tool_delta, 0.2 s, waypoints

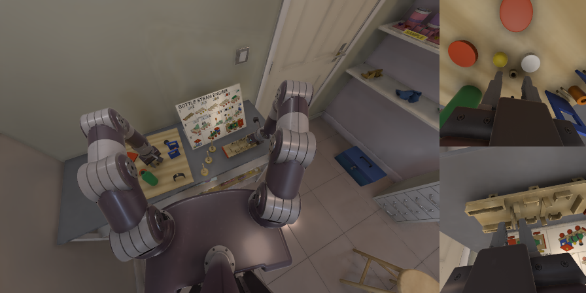R 193 760 514, -18 91 38, -90 1 -44, 24. L -377 800 372, 0 100 0, 65 0 76, 37. Base. Camera 840, 0 85 52, 100 0 0

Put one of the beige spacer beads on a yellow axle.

R501501533500500500500 L500500516500500500463 B500500500
